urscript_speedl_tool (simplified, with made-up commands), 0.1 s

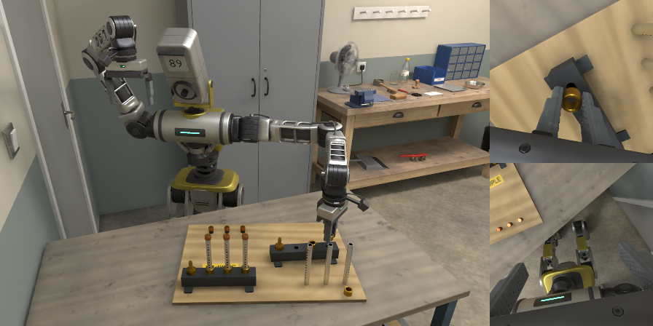R -347 297 1062, 0 100 0, -99 0 15, 110. L 256 676 891, 0 100 0, -62 0 -78, 21. Base. Camera 770, 0 43 90, 100 1 0

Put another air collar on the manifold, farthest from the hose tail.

right: speedl(in_tool([0.000, 0.000, 0.000, 0.00, 0.00, 0.00]), a=5)
right: rq_move(0)
left: speedl(in_tool([-0.005, 0.002, 0.016, 0.00, 0.00, 0.00]), a=5)
left: rq_move(254)
set_base([0.000, 0.000, 0.00])
